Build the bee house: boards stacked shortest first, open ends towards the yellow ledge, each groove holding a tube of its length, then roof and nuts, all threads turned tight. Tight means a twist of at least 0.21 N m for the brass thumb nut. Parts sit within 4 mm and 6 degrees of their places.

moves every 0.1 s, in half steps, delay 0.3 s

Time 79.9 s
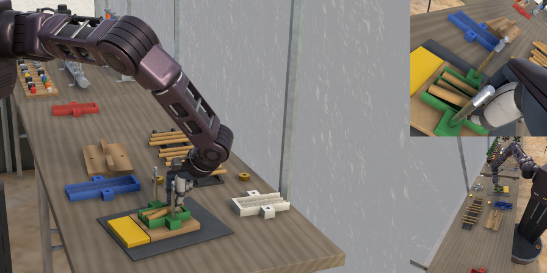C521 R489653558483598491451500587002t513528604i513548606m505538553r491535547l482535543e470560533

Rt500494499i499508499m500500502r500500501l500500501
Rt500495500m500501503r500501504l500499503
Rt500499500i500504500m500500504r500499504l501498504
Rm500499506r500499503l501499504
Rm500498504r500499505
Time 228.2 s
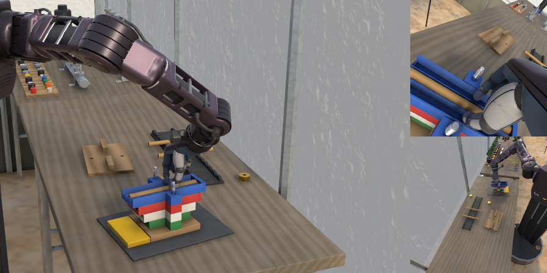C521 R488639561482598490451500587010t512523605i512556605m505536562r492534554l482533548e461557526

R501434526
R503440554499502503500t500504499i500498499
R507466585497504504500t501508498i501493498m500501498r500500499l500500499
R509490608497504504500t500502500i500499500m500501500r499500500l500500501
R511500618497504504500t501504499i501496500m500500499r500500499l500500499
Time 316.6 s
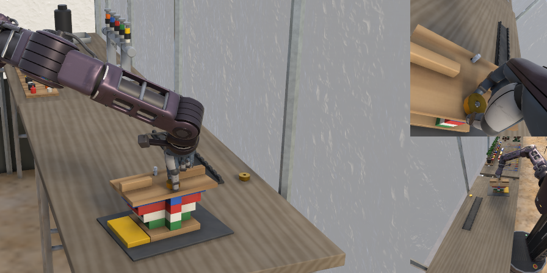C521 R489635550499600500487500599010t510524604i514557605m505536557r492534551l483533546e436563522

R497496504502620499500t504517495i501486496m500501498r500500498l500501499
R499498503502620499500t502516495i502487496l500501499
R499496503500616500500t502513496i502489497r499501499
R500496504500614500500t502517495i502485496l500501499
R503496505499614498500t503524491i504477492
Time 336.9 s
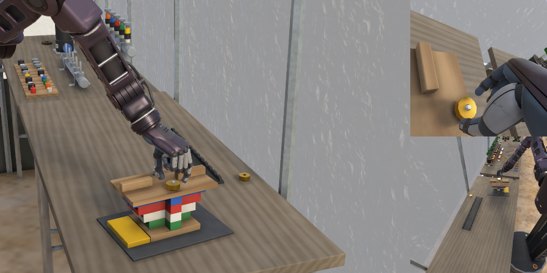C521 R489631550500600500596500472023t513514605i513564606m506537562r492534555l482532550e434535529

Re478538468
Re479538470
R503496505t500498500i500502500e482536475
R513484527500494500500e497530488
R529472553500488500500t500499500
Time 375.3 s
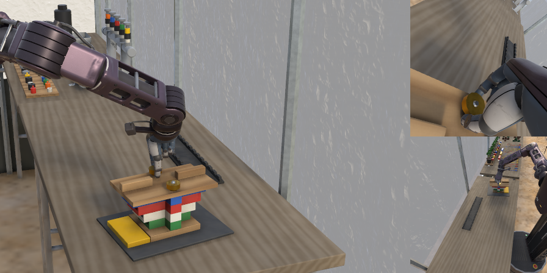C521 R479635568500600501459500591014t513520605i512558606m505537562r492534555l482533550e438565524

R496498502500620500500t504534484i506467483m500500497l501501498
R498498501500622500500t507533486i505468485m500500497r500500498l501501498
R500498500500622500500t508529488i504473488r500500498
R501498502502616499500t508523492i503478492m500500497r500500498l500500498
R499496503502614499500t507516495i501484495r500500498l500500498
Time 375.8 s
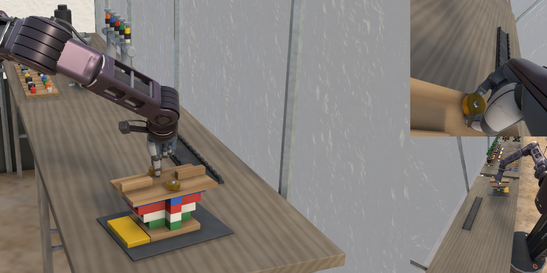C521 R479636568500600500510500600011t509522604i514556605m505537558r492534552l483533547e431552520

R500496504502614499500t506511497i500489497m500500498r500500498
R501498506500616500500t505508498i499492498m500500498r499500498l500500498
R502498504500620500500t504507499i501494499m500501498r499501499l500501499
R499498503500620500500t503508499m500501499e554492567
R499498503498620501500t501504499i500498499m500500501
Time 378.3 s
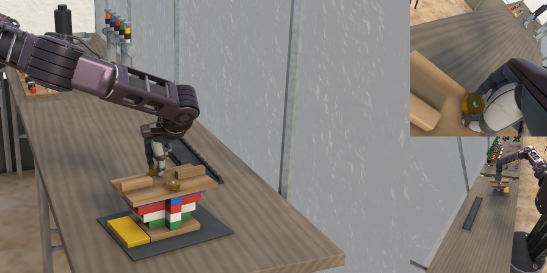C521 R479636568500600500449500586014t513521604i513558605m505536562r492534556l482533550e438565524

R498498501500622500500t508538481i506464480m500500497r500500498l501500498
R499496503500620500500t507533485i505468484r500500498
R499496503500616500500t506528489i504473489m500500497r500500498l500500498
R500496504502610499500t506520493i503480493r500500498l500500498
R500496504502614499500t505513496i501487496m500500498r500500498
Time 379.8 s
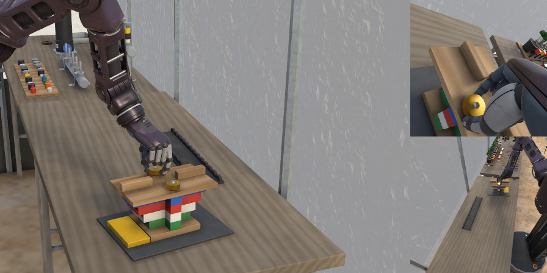C521 R479636568500600500594500466017t510518604i513559605m505536554r492534550l482533545e446532544

R498500501500382500500
R497502499497388499500m500500503r500500502l500500501
R496500497497390499500t501501500i500501500m500500505l500499503
R496500502500388500500m500500505
R498498505501384502500m500500504r500500502l500500503
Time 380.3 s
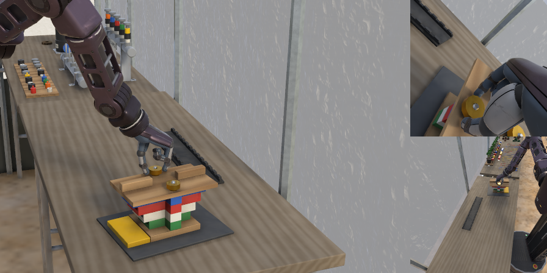C521 R479635568500600501580500559019t512516604i513559605m505536554r492534550l482533545e433538527

R499498507501380502500
R498498505500380500500t500504501i499495500m500501503r500500504l501500502
R497498504500380500500
R498498501498388501500t500504500
R498498501498428501500t501507498i502492498
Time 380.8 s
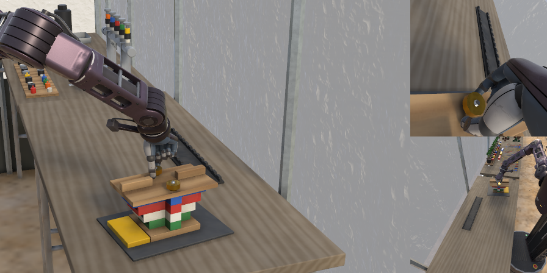C521 R479636568500600500497500600018t512517604i513561605m505536561r492533553l482533549e433559521

R498498501498468501500t502523492i504477491m500500498r500500498l500501499
Rt504534484i507465482m500500497l500500498
Rt504537481i507463479r500500497
Rt504537481i508463479m500500497l500500498
Rt503535483i507464481r500500498l501500498
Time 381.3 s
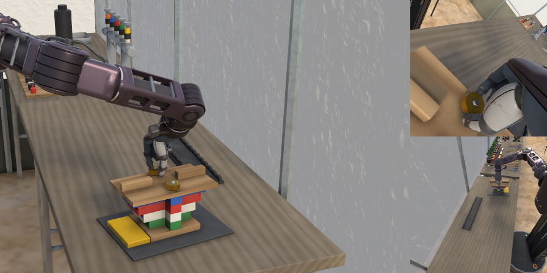C521 R479636568500600500438500579012t513522604i512557605m506537562r492533555l482533549e440568526

R496498500500508500500t503530486i506468484m500500497r500500498
R496498502500544500500t502525490i505473488r500500498l500500498
R496498502500586500500t502519493i504479492m500500497r500500498l500500498
R496498502500612500500t502515496i502483495r499500498
R498498501500620500500t503514496i501485495m500500498r499500498l500501498
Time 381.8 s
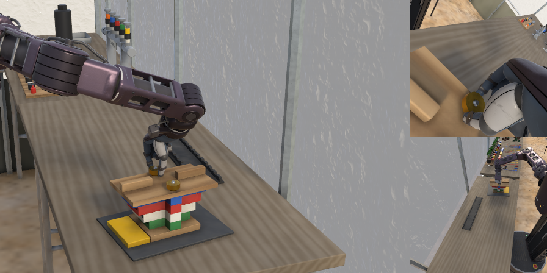C521 R479636568500600500446500584011t512523604i513556605m506537557r492533551l483533546e439567524

R498498501500622500500t506519494i501481493m500500498r500501498
R498498501500620500500t506521493i503480493
R498496501502618499500t506522492i503479492m500501498r500501499l500501499
R499496503502612499500t506528489i504472488r500501499
R500496504502614499500t506530487i504471486e549424576
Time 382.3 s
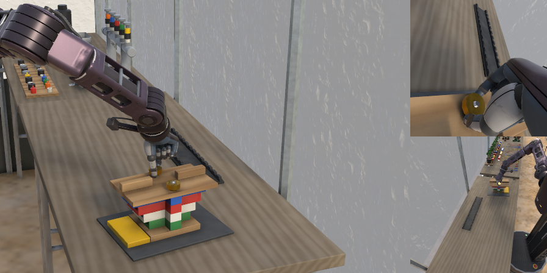C521 R479636568500600499539501592012t511522604i514556605m506537554r492534548l482534544e430548521

R501496506500618500500t505529488i505472487r500501499
R500498504499622498500t506527490i504476490
R500498504497620499500t506522493i502480493e551498556
R499498503498620501500t503510498i501492498e548514546
R499498503498614501500t500501500i501500500e544524537
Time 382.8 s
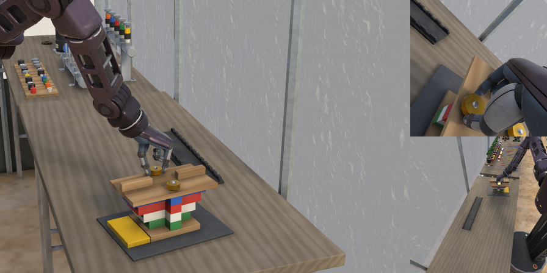C521 R479636568500600501598500520013t510521604i513555605m506538552r492535547l482535543e440533536

R499498503500550500500t500498500i501502500
R499498503499464498500t501496500i501504500e486492489
R499498503501402497500t502494500i500506500m500499503r500499502l500500501
R496498502500382500500t503495500m500498506r500499505l500499502
R496500502500380500500t502498500i499503500m500499507r500499504l500498505
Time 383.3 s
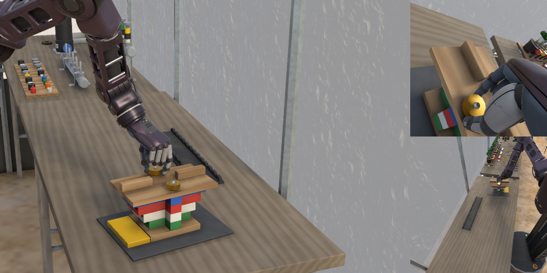C521 R479636568500600500594500466017t510518604i514558605m506538552r492535547l482535543e446535542

R496500502500380500500t501500500m500500506
R496500502500380500500t500501500m500500504r500500502
R496500500498382501500i500501500
R497502499498384501500l501500501
R499500503500384500500m500500501r500500502l501500501
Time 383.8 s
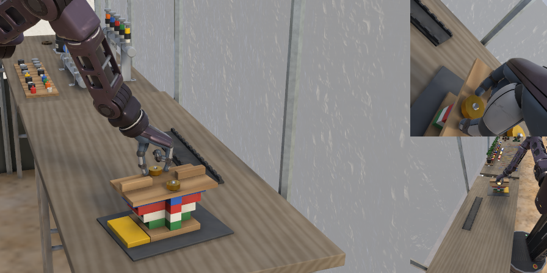C521 R479635568500600501579499561023t513514604i513563605m506536561r492534552l482533548e433537528

R501498506500382500500l500500501
R499498507500380500500l500500501
R498498505498380501500r499500502l500500501
R496498502499382503500
R496498500499414503500r500500501
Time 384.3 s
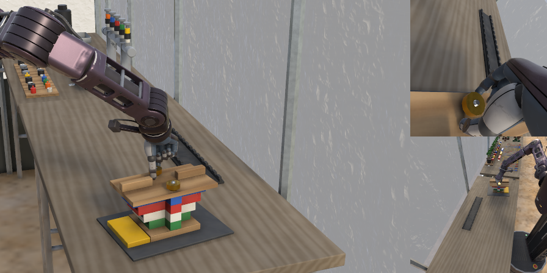C521 R479636568501600500493500600023t513515604i513564605m506536562r492534554l482533549e433557521

R496498502501458502500
R496498502500488500500
hold
hold
hold
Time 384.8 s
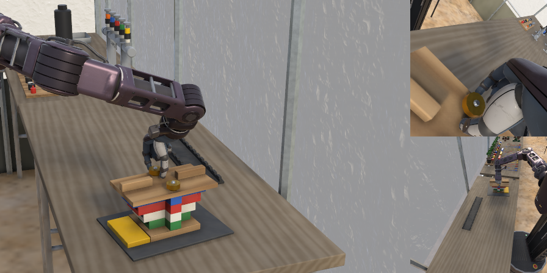C521 R479636568500600501438499579023t513515604i513564605m506536562r492534555l482533550e440568525

hold
hold
hold
hold
hold
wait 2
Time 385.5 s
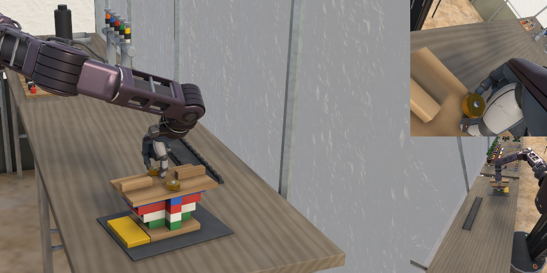C521 R479636568500600500438500579023t513515604i513564605m506536562r492534555l482533550e440568525

hold
R499498503t500505500i500496500
hold
Rt500505500i500496500
Rt500504500i500496500
Rt500504500i500496500
Rt500499500i500496500
Rt501515496i502486496m500500499r500500499
Rt503531487i504471487m500500497r500500497l500500498
R498500501500502500500t505542477i507462477l501500498
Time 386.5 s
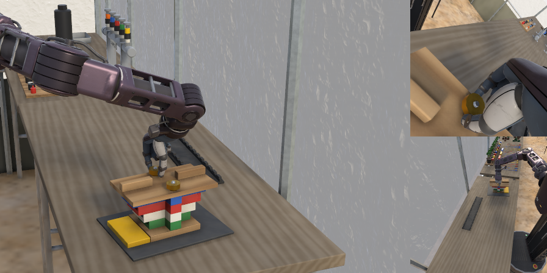C521 R479635568500600501438500579015t513520605i513558605m506536562r492534555l482533550e440568525

R498500501500510500500i506463478m500500497
R498498501498520501500t507540478i505462477m500500497r500500498l501501498
R499498503499526498500r500500498
R500498504499528498500m500500497r500500498l500500498
R500498504500528500500
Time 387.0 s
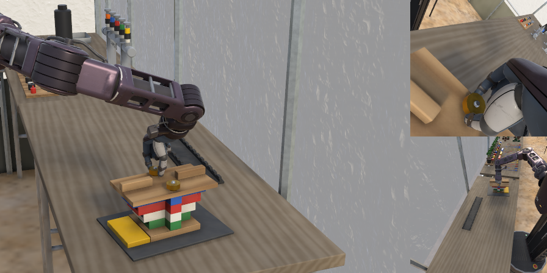C521 R479636568500600500443500582010t510523604i514556605m506536558r492534552l483533547e439567525

R499498503500526500500t510540478m500500497r500500498l500500498
R499498503500518500500
hold
Ri507462478m500501499r499501498l500501499
hold
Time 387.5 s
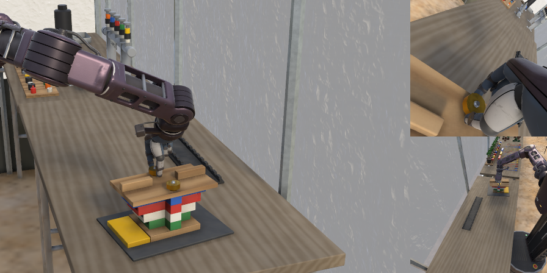C521 R479636568500600500462500592011t511523604i514556605m506536554r492534549l482533545e437562523

hold
hold
Rm500501499r500501499l500501499
R498498505
hold
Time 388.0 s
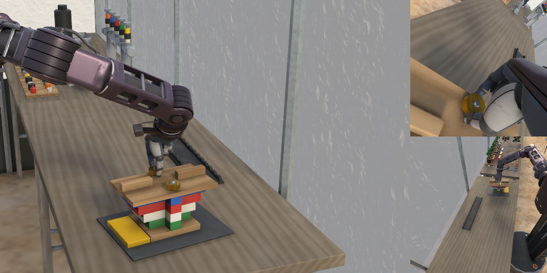C521 R479636568500600500462500593011t512523604i513556605m506537553r491535548l482534544e437562523

hold
hold
R499498503500514500500
R498498501500528500500
R498498501500538500500e481478489
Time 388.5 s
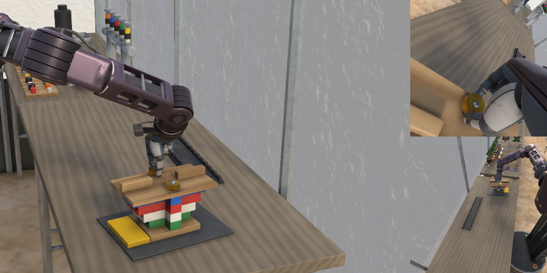C521 R479636568500600500462500593012t513523604i513556605m506538552r491536547l482535543e437562523

R498498501500538500500
R499498503500538500500
R499498503500536500500
R499498503500526500500
hold
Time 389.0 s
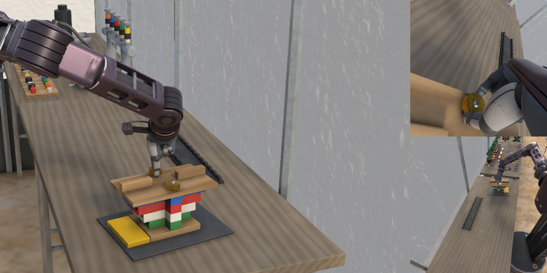C521 R479636568500600500489500599012t513523604i513556605m506538552r491536547l482535543e433557521

hold
hold
hold
R499498503500514500500
R499498503500528500500
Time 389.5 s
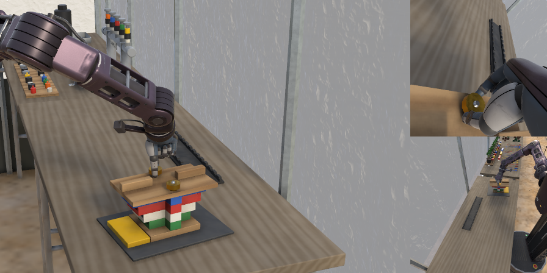C521 R479636568500600500500500600012t513523604i513556605m506538552r491536547l482535543e432555521

R496498502500536500500
R498498501500538500500
R499498503500538500500
R499498503500536500500
R499498503500524500500
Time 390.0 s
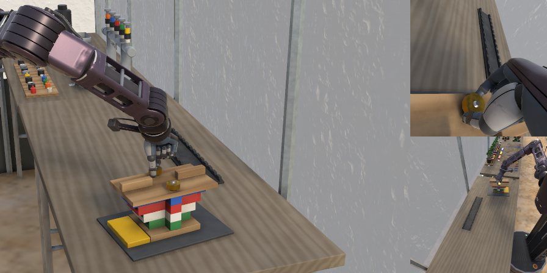C521 R479636568500600500521500598012t513523604i513556605m506538552r491536547l482535543e430552520

hold
hold
hold
hold
R499498503499514498500
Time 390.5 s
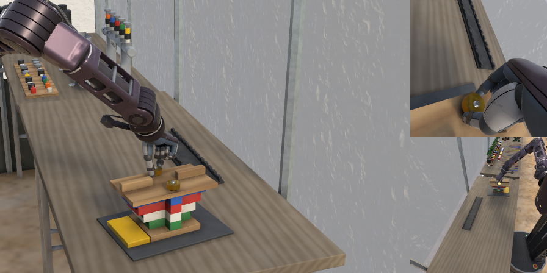C521 R479636568499600500538500593012t513523604i513557605m506538552r491536547l482535543e429548520

R499498503499528498500
R499498503500536500500
R499498503500538500500
R499498503500538500500
R499498503500536500500
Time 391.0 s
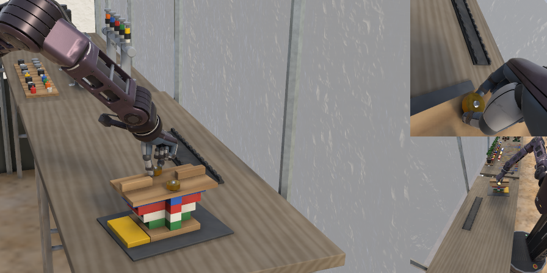C521 R479636568500600500551500586012t513523604i513556605m506538552r491536547l482535543e429545521

R499498503500524500500
hold
hold
hold
hold
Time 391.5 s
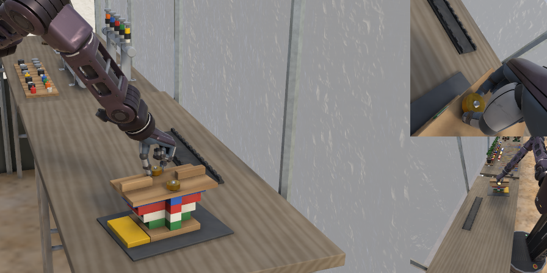C521 R479636568500600500569500572012t513523604i513556605m506538552r491536547l482535543e432539525

R499498503500514500500
R498498501500528500500
R498498501499538498500
R499498503499538498500e522474532
R501496502500538500500
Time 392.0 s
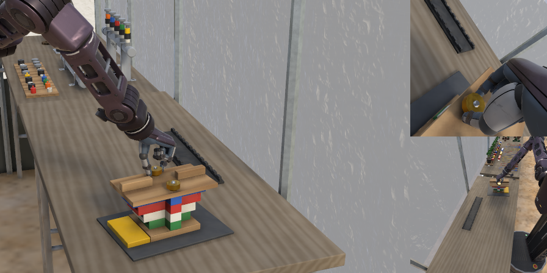C521 R479636568500600500575500566012t513523604i513557605m506538552r491536547l482535543e433538527

R501498502500536500500
R499498503500524500500
hold
Rt505540478r500501500
hold
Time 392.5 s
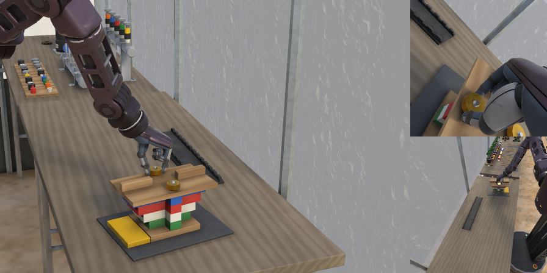C521 R479636568500600500591500541012t514523604i513557605m506538552r491536547l482535543e437533534

hold
R499496503500514500500
R501496502500528500500
R501498502499538498500
R501496502499538498500e519492526
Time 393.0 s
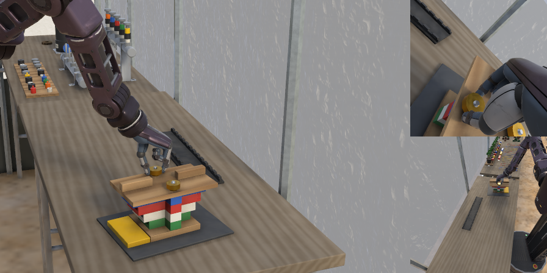C521 R479636568500600500592500539012t513523604i513557605m506538552r492536547l482535543e438533534

R501496502500538500500
R501498502500536500500
R500498500500524500500
hold
hold
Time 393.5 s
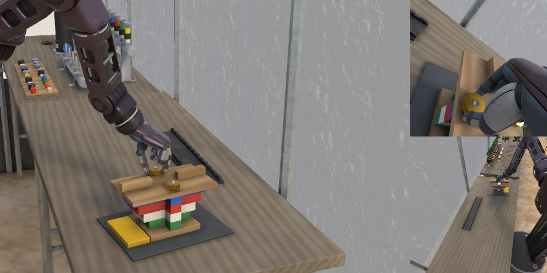C521 R479636568500600500600500508012t513523604i513556605m506538552r492536547l482535543e442531540

hold
R499496503499514498500
R499496503499528498500
R498498501500538500500e516500519
R498498501500538500500
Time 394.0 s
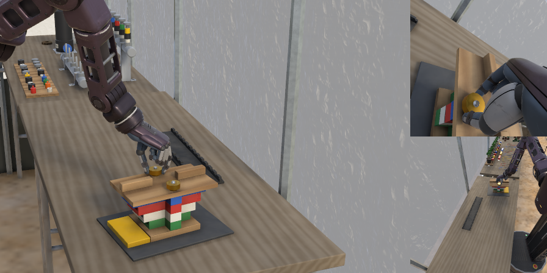C521 R479636568500600500600500501012t513523604i513557605m506538552r492536547l482535543e443532541

R498498501500538500500
R498496501500536500500
R498496501500524500500
hold
hold
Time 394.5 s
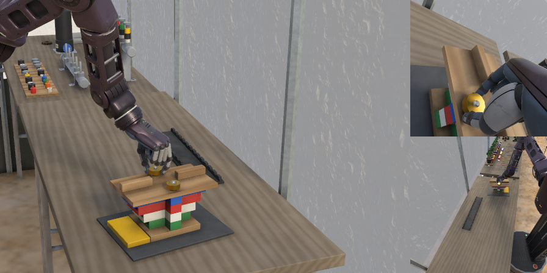C521 R479636568500600500595500470012t513523604i513557605m506538552r492536547l482535543e446533544

hold
R498498501500514500500e508498512
R498498501500528500500
R499496503500538500500
R498496501500538500500e507516501
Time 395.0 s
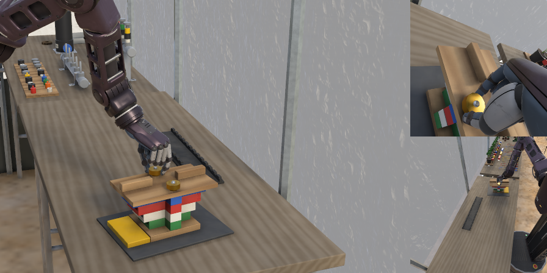C521 R479636568500600500593500464012t512523604i513557605m506538552r492536547l482535543e447533545

R498496501500538500500e504524489
R498496501500534500500
R498496501500524500500
hold
hold
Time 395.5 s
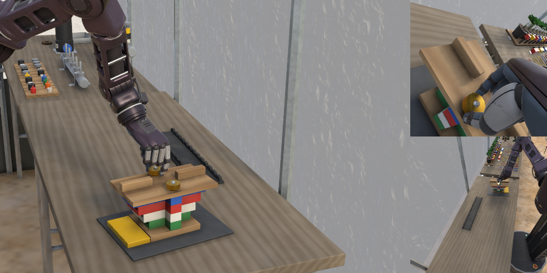C521 R479636568500600500578500437012t512523604i513557605m506538552r492536547l482535543e450537546

hold
hold
R498496501499514498500
R498496501497528499500
R498496501498538501500
R498496501500538500500
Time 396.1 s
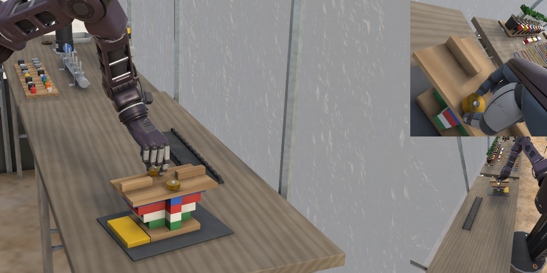C521 R479636568500600500573500431012t512523604i513557605m506538552r492536547l482535543e450538546

R497496499500538500500e510504517
R497496499500536500500e511496524
R496496502500524500500
hold
hold
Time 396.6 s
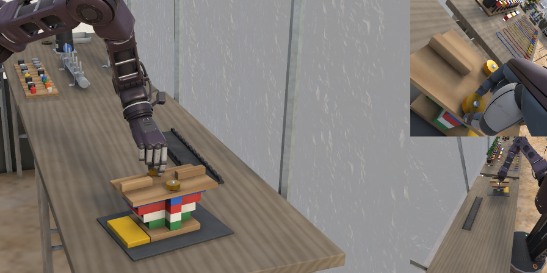C521 R479636568500600500548500412012t511523604i513557605m506538552r492536547l482535543e453539550

R496496500
hold
Rt504522492i503478492
Rt499500500i500499500
Rt500498500i500502500
Rt500497500i500504500
Rt501491499i500508500m500499502r500500501l500500501
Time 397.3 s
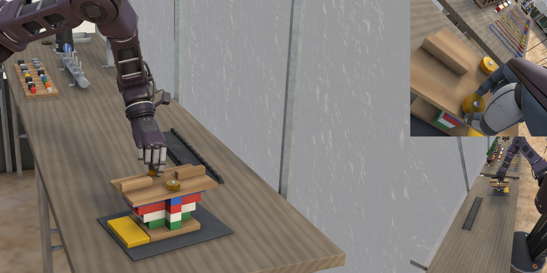C521 R479636568500600500544500410012t511523604i512557605m506538552r492536547l482535543e454539551

Rt501491500i500509500m500498506r500500503l501497503
Rt501494500i500504500m500498506r500499504l500499503
Rt501499500i500499500m500499506r500498506l500499505
R500500500500494500500t501501500m500500505l500500504
R498500501500484500500
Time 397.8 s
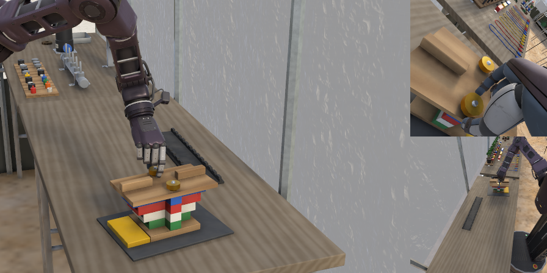C521 R478635568500600500544500410026t511513604i513566605m506536556r492536549l482534545e454539551

R498498501500468500500r500500502l501499502
R498498501500452500500e487488486
R498498501499440498500
R496500502499432498500
R497500504500430500500e475484474
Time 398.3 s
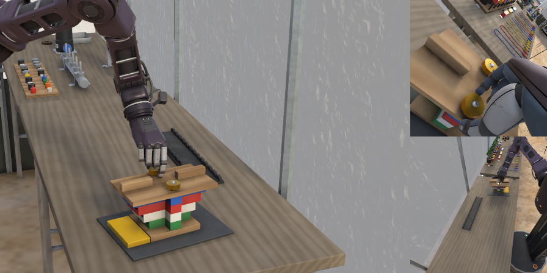C521 R479635568500600500557500418024t512513604i513564605m506536562r492534555l482533550e452538549

R499500503500428500500
R498498501500430500500e472480478
R498498501500428500500
R498498501500428500500
R499498503500428500500e471492472
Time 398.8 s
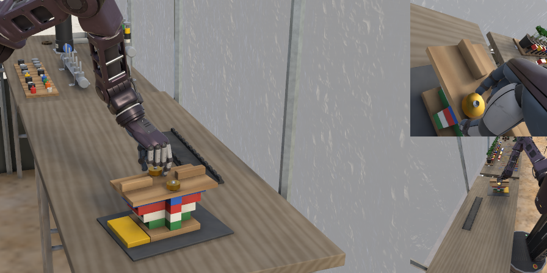C521 R479635568500600500592500462024t512513604i513564605m506536562r492534555l482532550e446534543

R499498503500428500500
R501498502500430500500
R501500502500430500500
R498500501500430500500
R498500501500428500500
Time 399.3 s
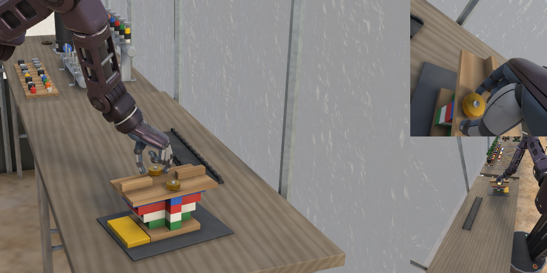C521 R478635568500600500598500521024t512513604i513564605m506536562r492534555l482532550e439532536

R499500503500428500500
R499500503500428500500
R499500503500430500500
R499498503500430500500e484566466
R500498504500428500500
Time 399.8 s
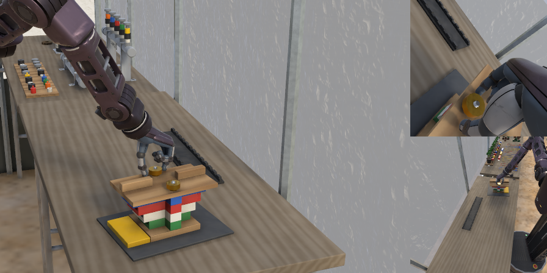C521 R479635568500600500569500573024t512513604i513564605m506536562r492534555l482532550e430541524

R500498504500430500500
R497500504501434502500
R497498504501444502500
R499498503500458500500
R499498503500474500500
